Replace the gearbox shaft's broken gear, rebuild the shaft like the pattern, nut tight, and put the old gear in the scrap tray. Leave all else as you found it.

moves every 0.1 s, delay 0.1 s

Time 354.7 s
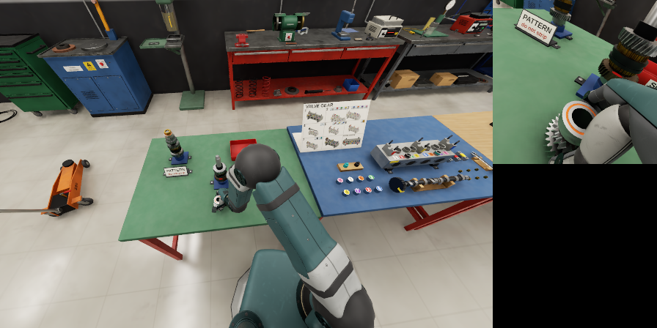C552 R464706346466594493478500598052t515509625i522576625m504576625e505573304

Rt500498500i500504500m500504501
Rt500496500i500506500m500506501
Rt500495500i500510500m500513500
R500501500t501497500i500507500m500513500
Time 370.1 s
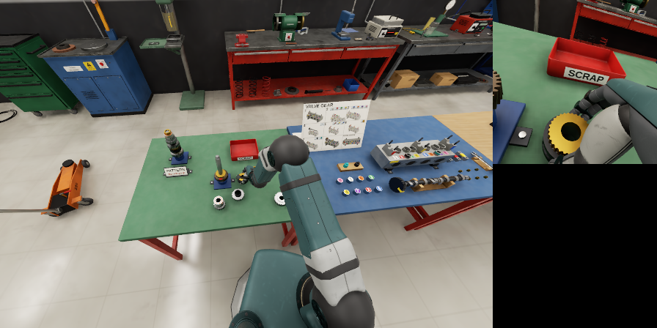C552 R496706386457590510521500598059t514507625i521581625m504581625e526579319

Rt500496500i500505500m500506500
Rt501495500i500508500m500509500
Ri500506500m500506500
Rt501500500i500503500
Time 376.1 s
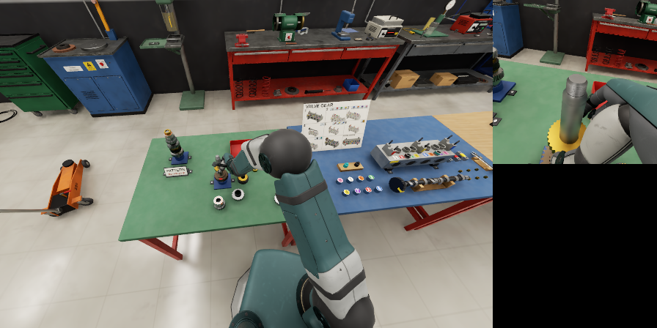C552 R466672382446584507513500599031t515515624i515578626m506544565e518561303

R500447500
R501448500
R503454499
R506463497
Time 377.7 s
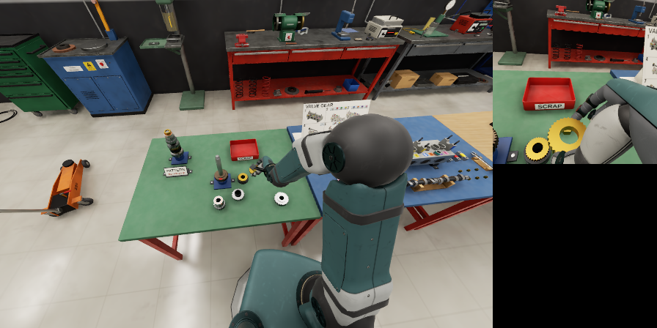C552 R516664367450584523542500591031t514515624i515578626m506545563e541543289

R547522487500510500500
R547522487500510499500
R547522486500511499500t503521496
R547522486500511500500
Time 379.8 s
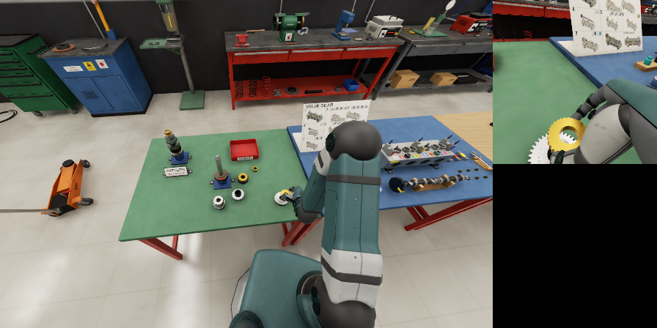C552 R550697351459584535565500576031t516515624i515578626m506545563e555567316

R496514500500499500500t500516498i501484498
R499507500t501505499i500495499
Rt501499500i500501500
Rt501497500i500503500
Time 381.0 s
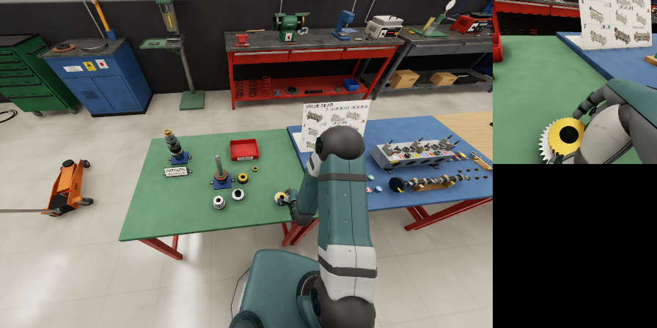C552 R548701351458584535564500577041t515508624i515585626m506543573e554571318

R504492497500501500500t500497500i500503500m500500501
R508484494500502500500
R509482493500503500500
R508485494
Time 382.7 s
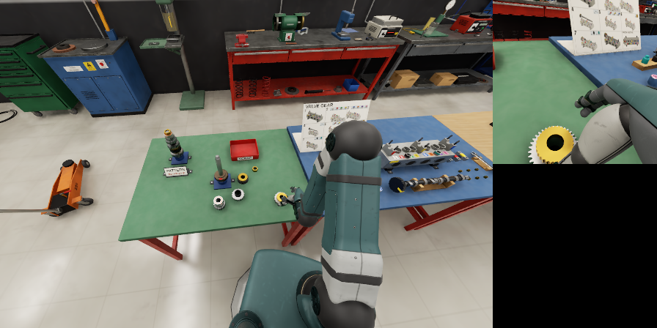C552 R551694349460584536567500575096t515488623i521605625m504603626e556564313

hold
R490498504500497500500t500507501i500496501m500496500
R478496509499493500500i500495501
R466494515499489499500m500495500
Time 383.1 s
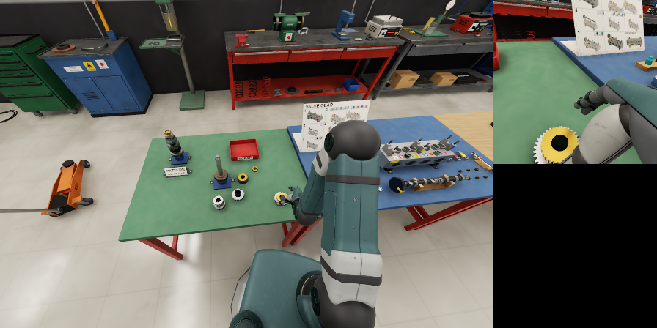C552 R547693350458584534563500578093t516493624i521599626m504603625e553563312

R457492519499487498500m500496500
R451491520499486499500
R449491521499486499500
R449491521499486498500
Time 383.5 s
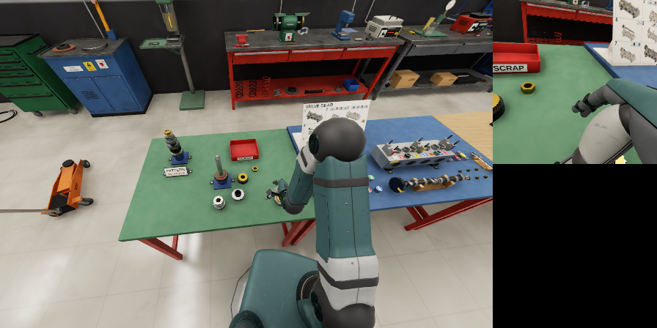C552 R530690358455586525548500588087t515495624i521595627m504599625e545560310

R449491521499487498500
R449491521500488499500t500504501i500506498m500499500
R449491520500488499500t499500500i500505498
R449491520499489498500i500504498
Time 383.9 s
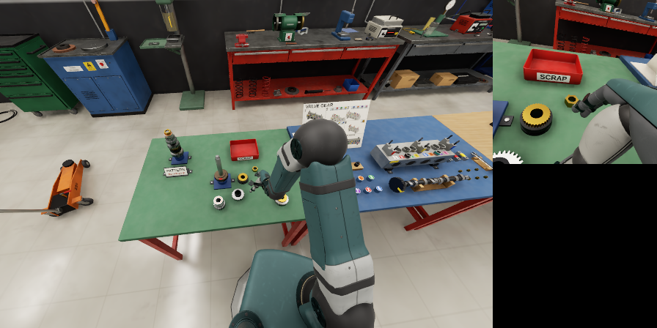C552 R508687367454587515531500595086t516497624i521596627m504598625e534558307

R449491520499489498500t500498500
R448491520500490498500
R449492520500490499500
R450497519500491499500
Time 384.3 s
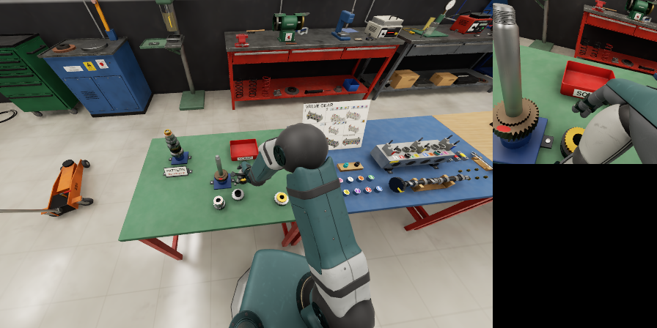C552 R486683376455589507515500599087t515495624i521595627m504598625e526560305

R454503516500492499500t500504501i501506499m500499500
R464513510500494499500t500511502i500502500m500497500
R476520505500496500500t500503500i500504499
R486520502501498500500i500500499
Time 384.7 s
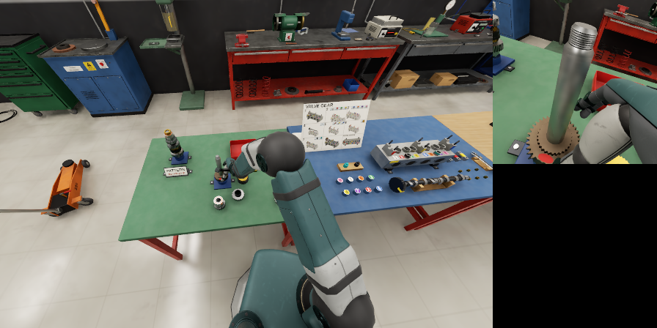C552 R468688382457590501504501600080t515502626i521598627m504596625e516569308

R492514500
R496508499i500499499
R499502500500500500500i500497500
R501500500500500500500t500504501i500498501m500498500
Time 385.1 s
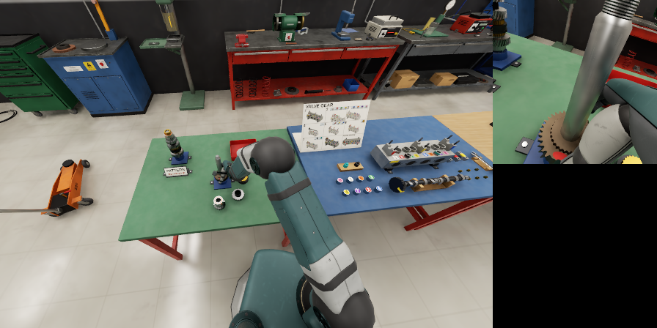C552 R466692382456590501503500600083t515499625i521598626m504595625e514572310

Rt500513501i500493502m500495500
Rt500503500i500497500
Rt500495499i500500499m500495500
Ri500502498m500495500
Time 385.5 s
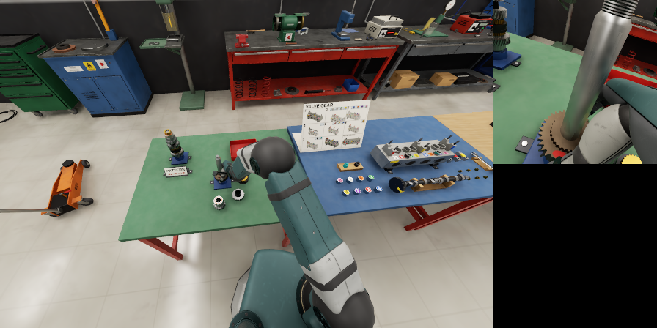C552 R466692382456590501503500600074t515503625i521592627m504591625e514572310

R500500500i500499499m500495500
Ri500496500m500495500
Ri500495500m500500499
Ri500495500m500500499
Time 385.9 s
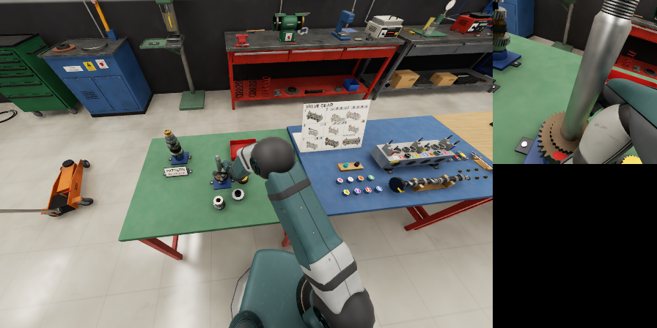C552 R466692382456590501503500600077t515498624i521592625m504587626e514572310

Ri500496500
Rt500503500i500498500m500499500
Rt500515501i500491500m500495500
Rt501527500i500483499m500491499
Rt501533498i500478499m500488499
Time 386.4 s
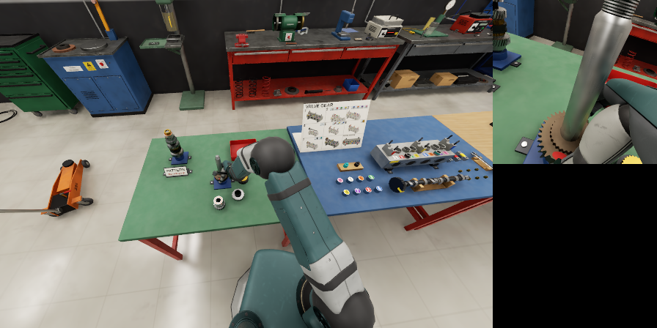C552 R466692382456590501503500600070t515503625i521588625m504587625e514572310

hold
Rt502532496i499476497m501486498
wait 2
Ri499477497
hold
R500498499
R500490499
R500479499
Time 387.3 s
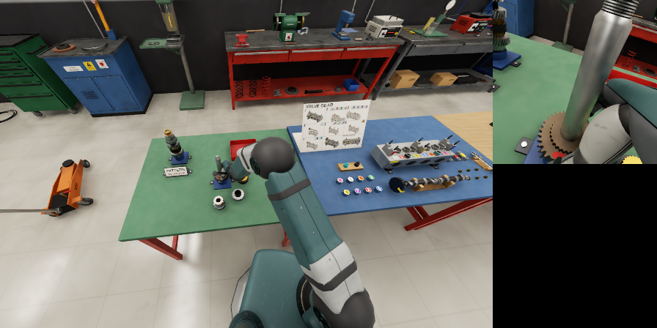C552 R466692382456590501503500600067t516504625i522586625m504585625e514572310

R500464499
R500453499
R501447499
R501444499
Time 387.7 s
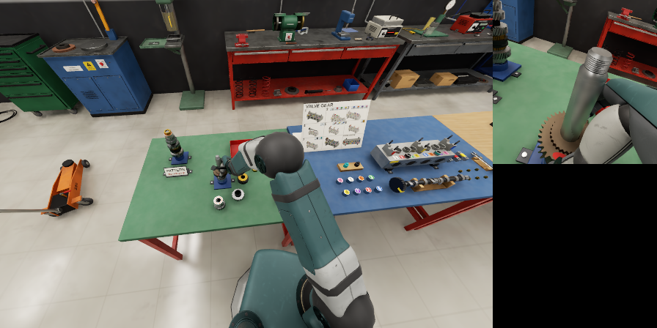C552 R466679382456590501503500600067t515504625i522586625m504586625e517564305

R501444499
R501445499
R500445499
R501447501
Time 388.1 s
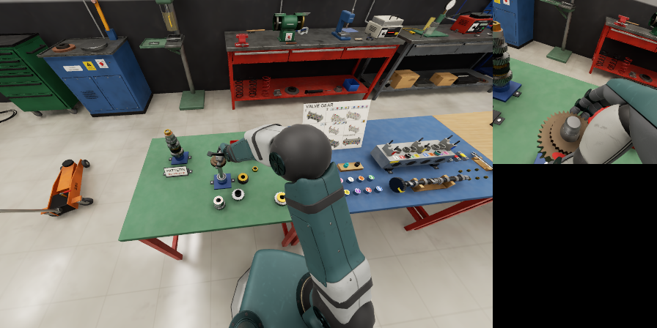C552 R466657382456590501503500600067t516504625i522586625m504585625e523552295

R505458508500501500500
R509473518500503500500
R515489530500505500500
R520501538500506500500
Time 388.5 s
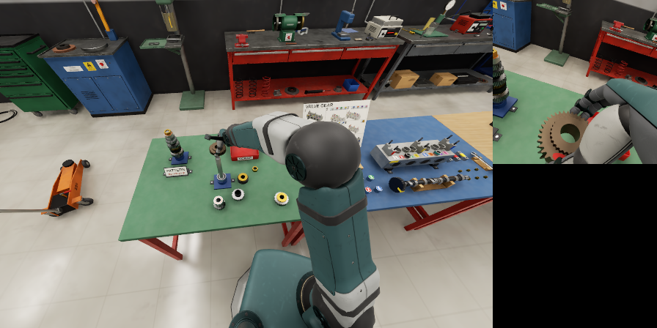C552 R468639386456590502505500600067t515503625i522586625m504585625e527546290

R522512541500506500500
R523518542501506500500
R522524539501506501500
R521529536500506501500
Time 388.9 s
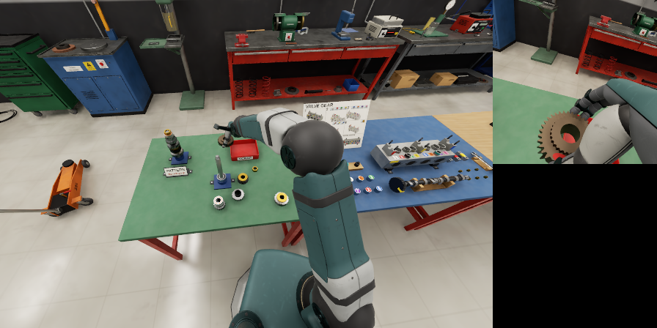C552 R478645405457590506515500599067t515503625i522586625m504585625e527557303

R520533534500505500500
R519536533501504500500
R518537532501504500500
R518536531501504500500t503533497i498479498
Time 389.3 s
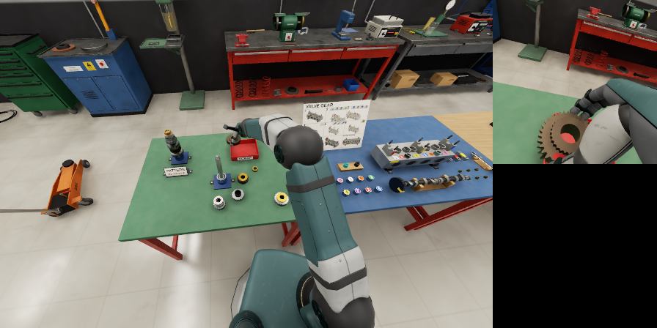C552 R485658418457590508521501598067t515503625i522586625m504585625e528568312

R518536531501504500500
R518536531501504500500
R517535530501504500500
R516532528501503500500
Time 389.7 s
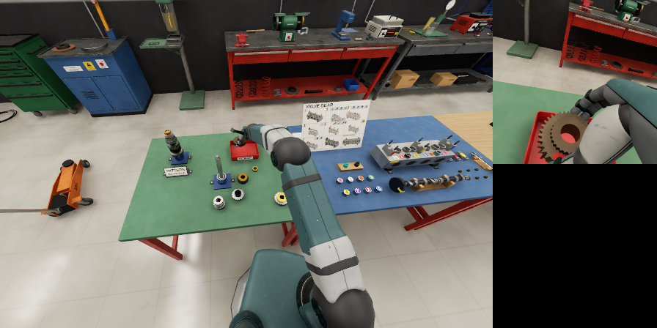C552 R492675432458590511526501596067t515503625i521586625m504585625e529586323

R513524521501502500500
R509516514501502500500
R505507507
hold
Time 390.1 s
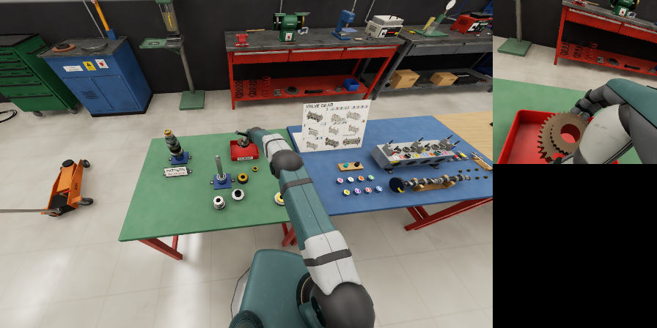C552 R497687441458590512530501595067t515503625i521586625m504585625e531604328

hold
hold
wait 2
R500497500
hold
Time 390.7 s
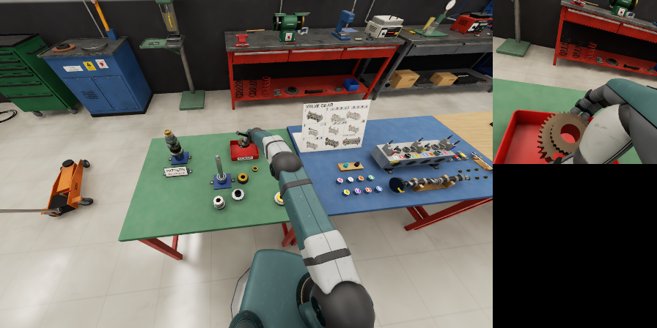C552 R497687442458590513530500595067t515503625i521586625m504585625e531605328

hold
hold
R501505496
R502513494
R502522495
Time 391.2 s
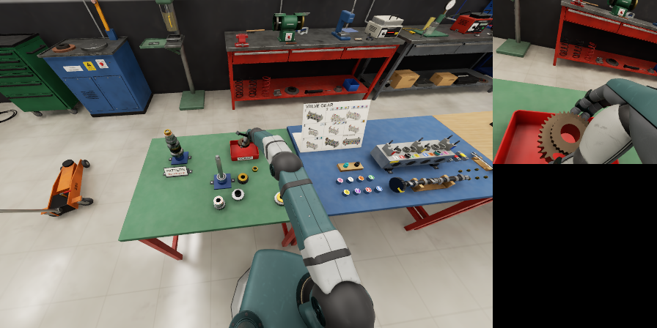C552 R497688442458590513530500595067t516503625i521586625m504585625e531605328

R501527497
R500525499
R500520499
R501514499
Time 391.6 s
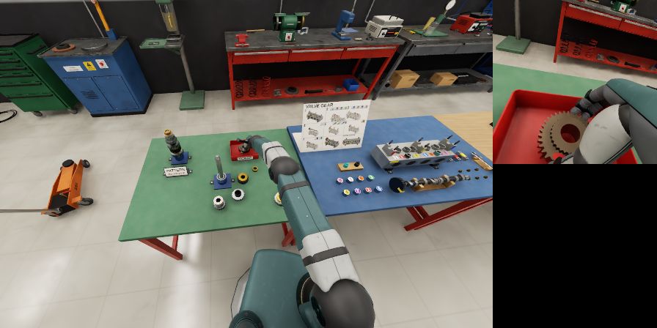C552 R498699440458590513530500595067t516503625i521586625m504585625e531612328

R500511499t502525499i499484499m501491499
R500505500t500509501i500494500m500497500
Rt500499500i500501500m500501500
Rt500497500i500504500m500504500
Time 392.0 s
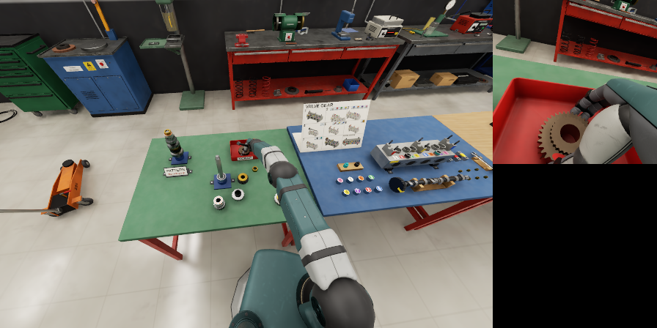C552 R498705441458590513530500595069t515502625i521586626m504585625e531618329

Rt500496500i500505500m500506500
Ri500504500
Rt500499500i500504500m500506500
Rt500502500i500503500
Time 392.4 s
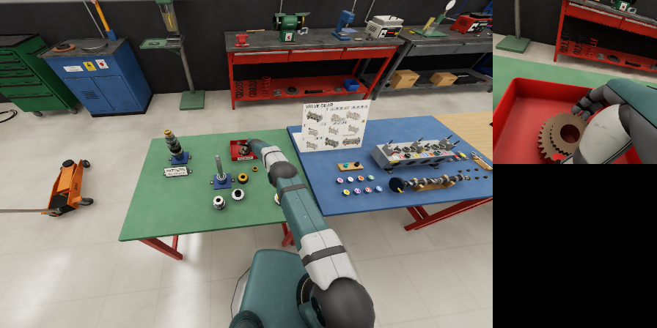C552 R498705441458590513530500595078t515498625i521591626m504590625e531618329

hold
hold
Rm500501500
hold
R500501500
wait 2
R505491498500501500500t500498500i500503500m500503501
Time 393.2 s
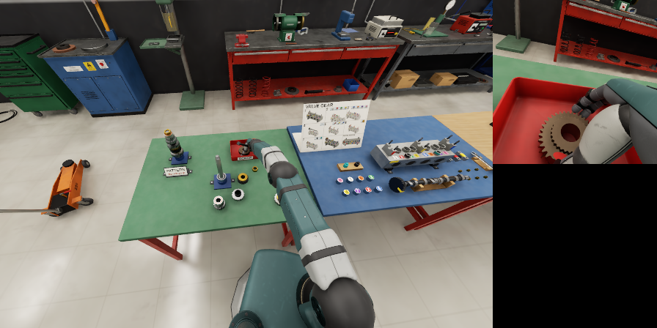C552 R498705441458590513530500595079t515500625i521593626m504594625e531618329

R510479496m500504501
R514467495500502500500m500502500
R517461494500502500500t500497500i500502500m500502500
R514464494499502500500
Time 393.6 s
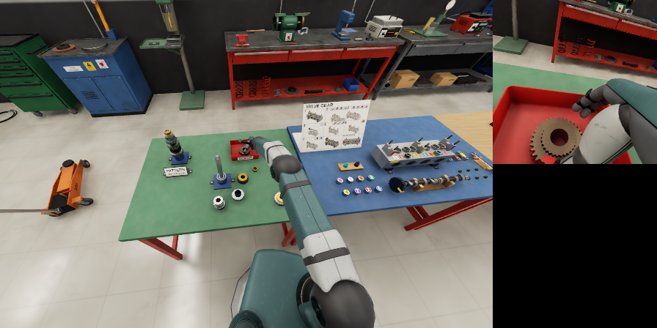C552 R502695439459590515532499595084t515498625i521596626m504597626e533601328

R510473492m500501500
R511486482500501500500
R516495471500502500500
R521499461
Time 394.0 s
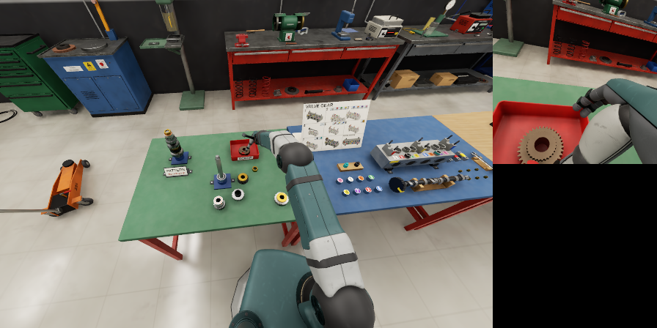C552 R508685432459590516535499594088t515495625i521598626m504598626e536587324

R525500456499502500500
R526500454499503500500
R526500453499503500500
R526501453499503500500
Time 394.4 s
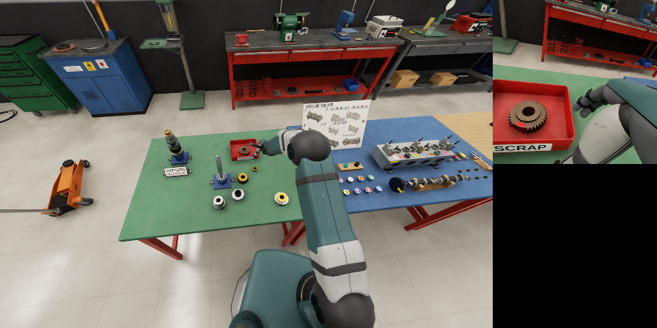C552 R518685414459590517538500592088t515495625i521598626m504598626e540572318

R526501453499504500500
R526501453499504500500
R526500453500504500500
R526500454500504500500
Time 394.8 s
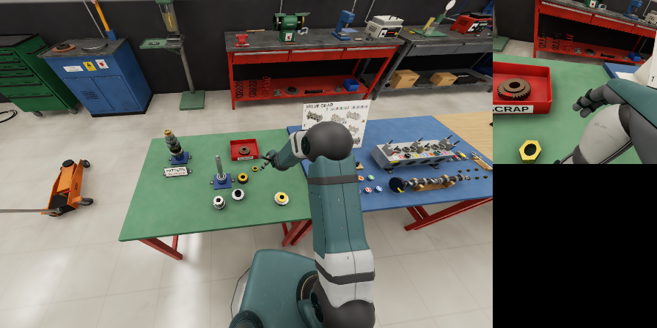C552 R528685396460590519543500590088t515495625i521598626m504598626e544564313

R527501454499505500500
R526501454499505500500
R526501453499505500500
R526500453499506500500
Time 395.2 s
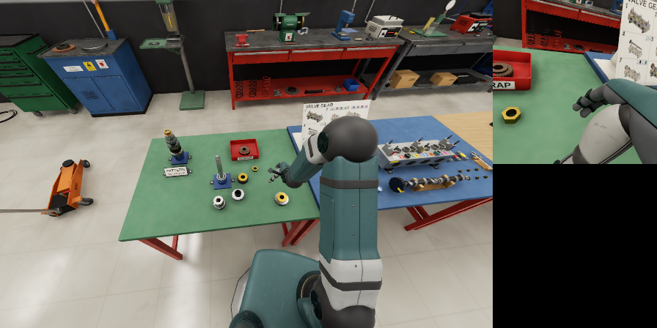C552 R540685375462590522550500587088t515495625i521598626m504598626e549556307

R526501454499506500500
R525502458500506500500
R521504464500506500500
R514509476500504500500
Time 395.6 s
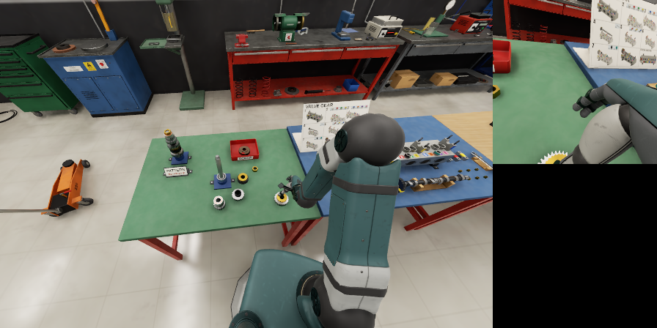C552 R550685356464590525557500582088t515495625i521598626m504598626e554553303

R507514488499502500500
R503510496
R502503499
hold
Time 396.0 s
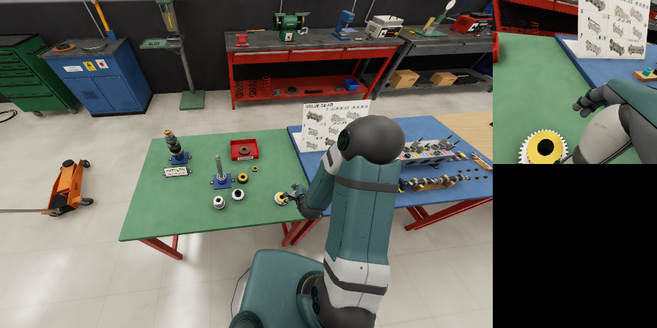C552 R554689348465590527561500579088t515495625i521598626m504598626e557555305

R500500500500500500500
R500502501
R498508500500499500500
R495516500
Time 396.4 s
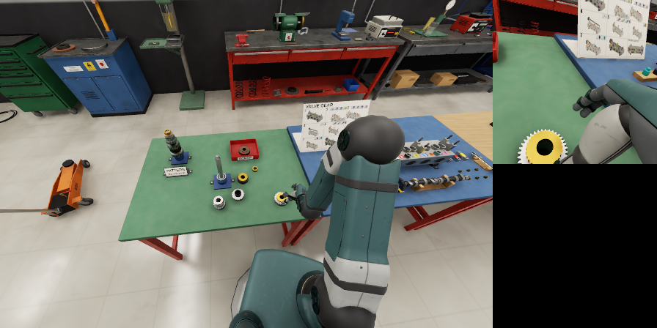C552 R554690349465590527561500579088t515495625i521598626m504598626e557556306

R492523503500498500500
R490528505500497500500t500503500i500497500m500496500
R490525505500497500500t500507501i500496501m500498500
R492519505500498500500t500503500i500498500m500497500
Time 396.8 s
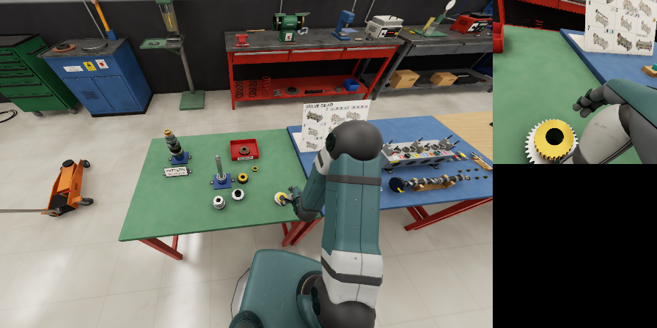C552 R550700350464590525558500582084t515497625i521596626m504597626e555567316

R495514504501498500500t500509501i500494501m500497500
R496510503t500499499i500500499m500499500
R497506501t500508501i500495501m500496500
R499502500t501518500i499490501m500493500
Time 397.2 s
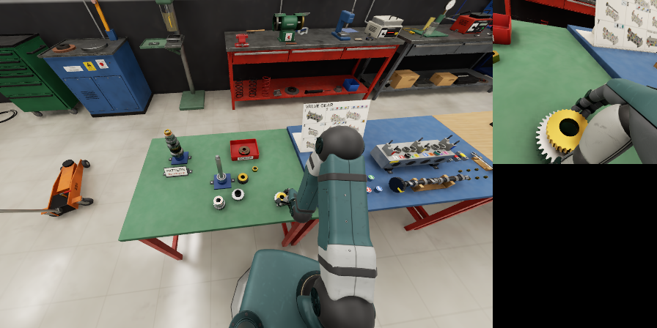C552 R548706352464590525556499583077t515502625i521592626m504594625e554572319

Rt500497499i500502499m500501500
Rt500494498
Rt500492498i500507498m499502500
Rt500502500i500497500m499495501
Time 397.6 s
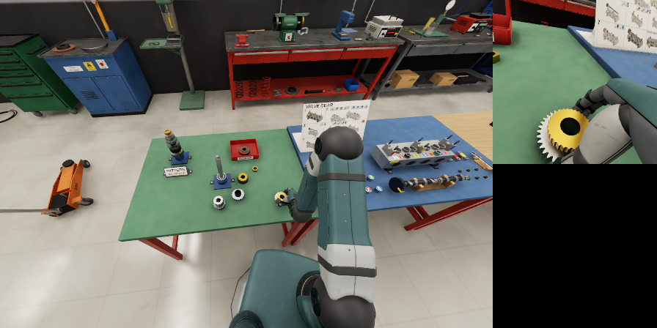C552 R548706352464590525556499583076t515502625i521592626m505593625e554572319

Rt500506500i500494500
Rm500495500
Rt500506500i500495500m500495500
Rt500500501i500499500
Rm500495500
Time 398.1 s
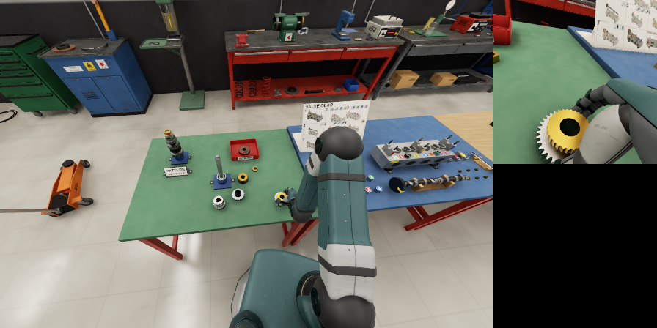C552 R549706352464590526556499583073t515502624i521589625m505591625e554573319

Rt500509500i500495500m500498500
Rt501523499i500487500m500494500
Rt502535496i499479499m499490500
Rt502536495i499477498m499488499
R499500500i499476497m499489499
R498490500i499475497
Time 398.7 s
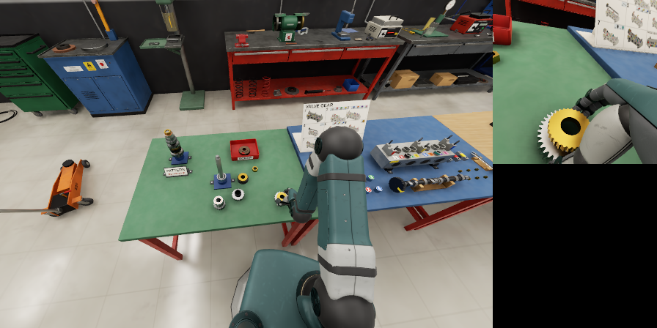C552 R548706352464590526556499583067t515507625i521589625m505589625e554573319

R497477500
R491462503500498500500t504535494
R483453506500495500500
R472454510500492500500
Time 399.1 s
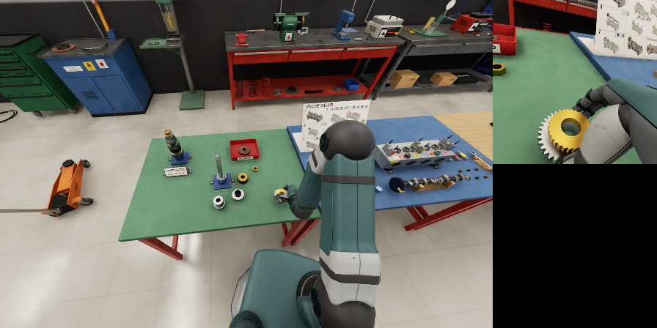C552 R546695352463590524554500584067t513506625i520588625m504588625e553564313

R463460513500491500500
R459464515500490500500
R458464515500490500500
R458464515500490501500
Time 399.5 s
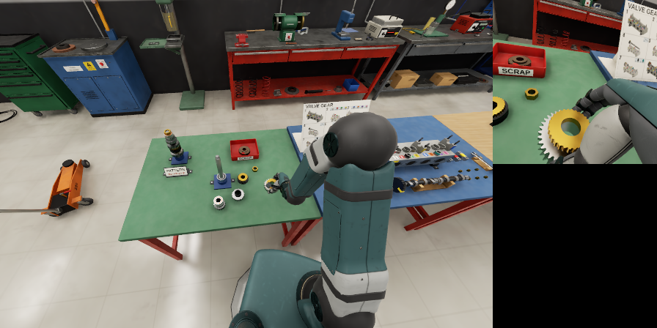C552 R531679358461590518542500591067t514506625i520588625m504588625e545549298

R458464515500491501500
R458465515500491501500t505534494
R459465514501491500500
R459464514501492500500
